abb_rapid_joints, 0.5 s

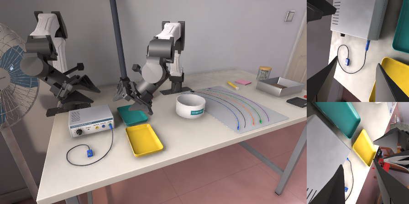R joints -6 -22 134 43 43 34, 283 -181 140, 36 70 -62, 32 53 79, 53. L joints 37 41 61 60 50 40, 360 -89 126, -19 -66 -72, 0 74 -68, 68. Camera 906 -193 398, -83 34 -44, 38 93 0
T_ROB_R: MoveAbsJ [-6.1,-21.8,134.4,43.0,42.7,34.3], vmax, fine, tool0;
T_ROB_R: g_MoveTo 52.8;
T_ROB_L: MoveAbsJ [36.9,41.1,60.5,59.6,49.8,39.7], vmax, fine, tool0;
T_ROB_L: g_MoveTo 67.7;

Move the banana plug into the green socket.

Stop;
